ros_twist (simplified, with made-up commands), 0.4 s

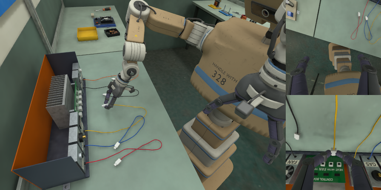R 509 -346 72, 48 -20 -85, 37 93 0, 9, tips 0 -13 146, 0 13 146. L 390 125 353, 0 0 -100, 0 -100 0, 126, tips 0 75 146, 0 -74 147. Base. Camera 672 146 646, -43 -55 -71, -81 59 4

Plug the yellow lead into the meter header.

right_twist: {linear: {x: 0.098, y: -0.058, z: -0.009}, angular: {x: 0.00, y: -0.01, z: 0.03}}
right_gripper: {position: 0.000}
right_thumb: {thumb_x: 0.000, thumb_y: 0.031, thumb_z: -0.019}
right_index: {index_x: 0.000, index_y: -0.038, index_z: -0.030}
left_twist: {linear: {x: 0.000, y: 0.001, z: 0.000}, angular: {x: 0.00, y: 0.00, z: 0.00}}
left_gripper: {position: 0.126}
left_thumb: {thumb_x: 0.000, thumb_y: 0.000, thumb_z: 0.000}
left_index: {index_x: 0.000, index_y: 0.000, index_z: 0.000}
cmd_vel: {linear: {x: 0.000, y: 0.000}, angular: {z: 0.000}}
